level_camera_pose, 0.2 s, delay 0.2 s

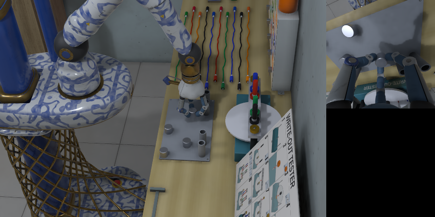R 10 1249 1313, 0 100 -1, 81 1 58, 23, tips 0 -18 146, 17 11 146, -17 10 146. Base. Camera 1302, -5 68 73, 100 7 0
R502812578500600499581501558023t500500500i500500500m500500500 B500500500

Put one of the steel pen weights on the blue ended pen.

R519794580500600499581501559008t500509496i488493494m513492493
